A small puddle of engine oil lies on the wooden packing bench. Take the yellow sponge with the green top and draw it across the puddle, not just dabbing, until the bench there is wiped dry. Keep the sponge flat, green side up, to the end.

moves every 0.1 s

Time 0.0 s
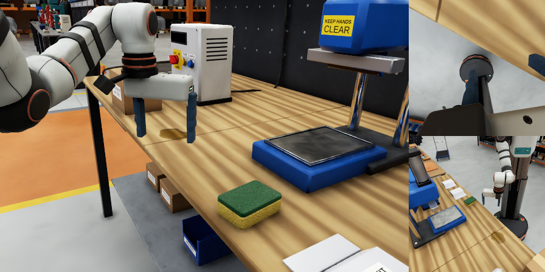C522 R469559400500600500596500472096e440524343

R499499499
R503500497500502500500
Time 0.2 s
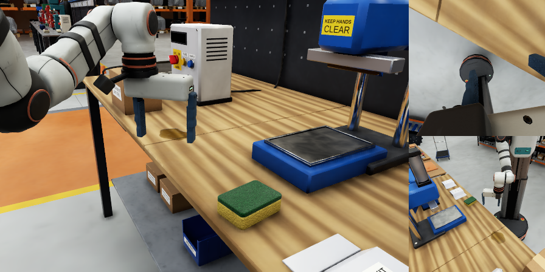C522 R469559400500600500596500471096e440524343

R509500492501504500500
R520500485503508499500
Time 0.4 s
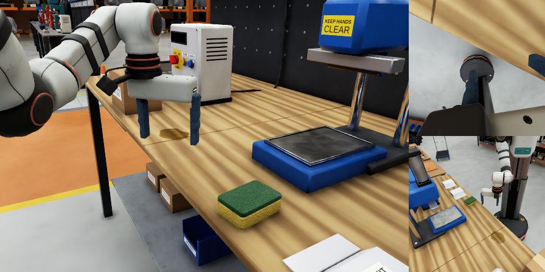C522 R472559398500600501595501467096e442524342

R532501477505513497500
R540501472508516496500
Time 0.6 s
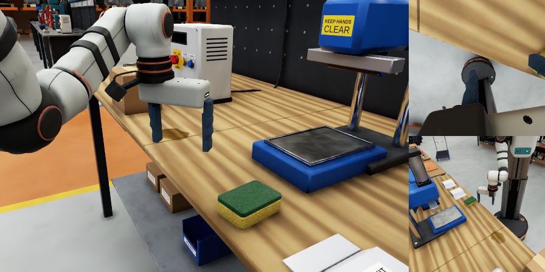C522 R481559393503600506590500457096e446528337

R543501471511517494500
R544501472513518491500
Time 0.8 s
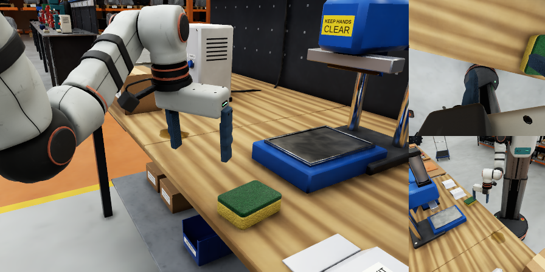C522 R491560386509599514584500445096e453532327

R544500472514518489500
R544499472514517487500
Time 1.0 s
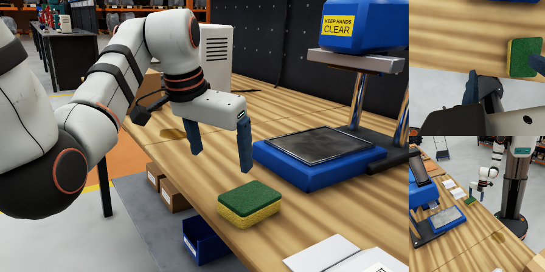C522 R501560380520595523575500434096e460534315

R543499473514517485500
R535500478512514487500
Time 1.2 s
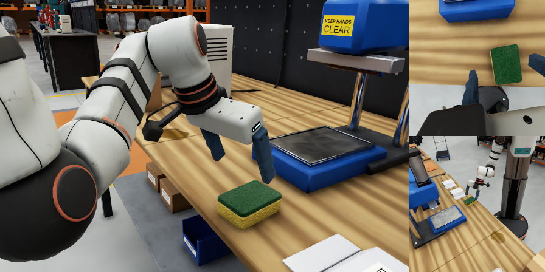C522 R510560374533590529566500425096e467533302

R522500486508509491500
R512500493504505494500
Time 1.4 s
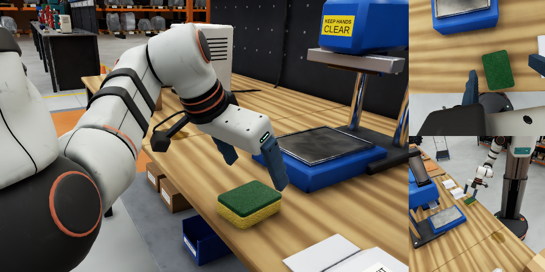C522 R514560372540586532562500422096e471530294

R505500497502503497500
R502500499
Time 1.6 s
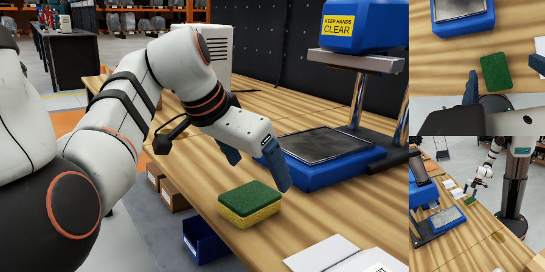C522 R515560371541585532561500421096e471530292

R500500500500500499500
hold
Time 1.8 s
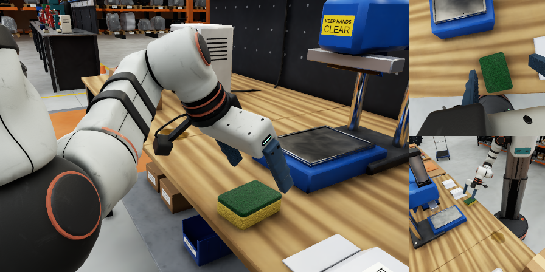C522 R515560371542585532561500421096e471530292

R499499500
hold
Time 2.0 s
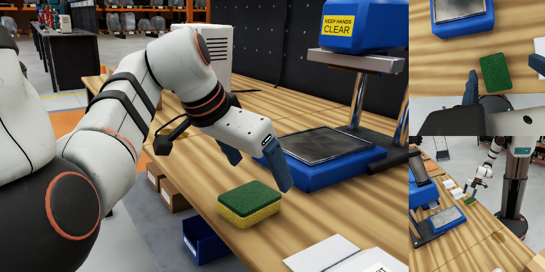C522 R515560371542585532561500421096e471530292

hold
R498505500
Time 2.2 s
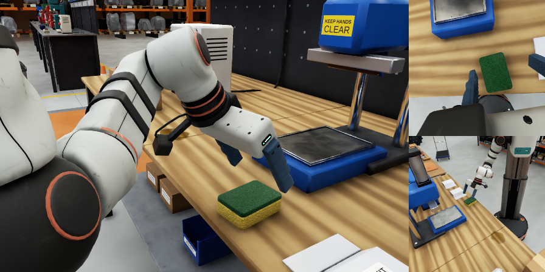C522 R515560371542585532561500421096e471530292

R496513500
R495521500
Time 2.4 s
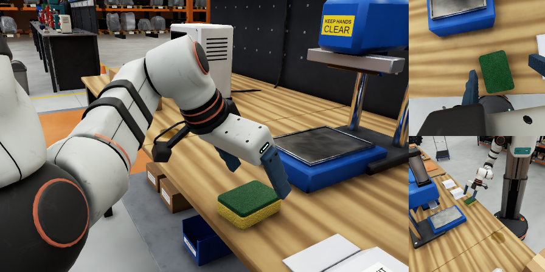C522 R515564371542585532561500421096e469531292

R495527500
R497526499
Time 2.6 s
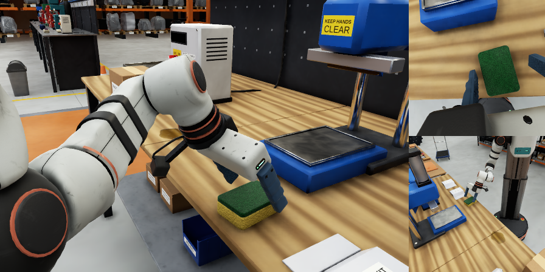C522 R514570371542585532561500421096e465532292

R499520499500501500468
R501512497
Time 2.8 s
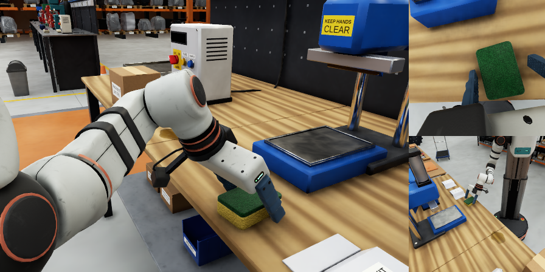C522 R514574371542585532561500420085e464533292

R503504494500500500460
R503501494500500500472
